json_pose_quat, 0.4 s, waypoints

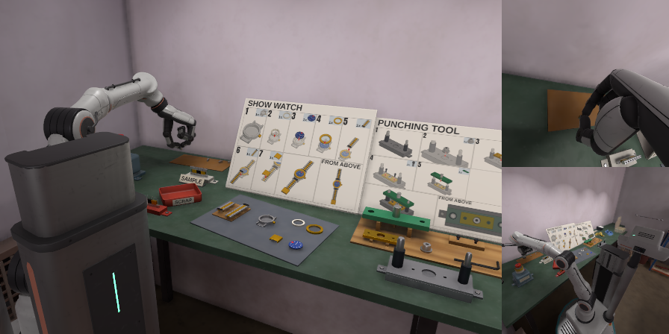R 263 -680 69, 0 -1 -100, -38 -93 1, 0, tips 24 55 155, 26 77 157, 9 64 89, -15 61 79, -31 60 72. Base. Camera -793 345 539, 54 -77 -35, -82 -57 0
{"arm": {"position": [0.263, -0.680, 0.069], "rotation": [0.005, 0.982, -0.191, 0.003], "gripper": 0.000, "thumb": [0.024, 0.055, 0.155], "index": [0.026, 0.077, 0.157], "middle": [0.009, 0.064, 0.089], "ring": [-0.015, 0.061, 0.079], "little": [-0.031, 0.060, 0.072]}, "base": [0.000, 0.000, 0.000]}

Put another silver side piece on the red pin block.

{"arm": {"position": [0.207, -0.598, 0.088], "rotation": [0.004, 0.989, -0.147, 0.002], "thumb": [0.025, 0.062, 0.152], "index": [0.027, 0.071, 0.154]}}
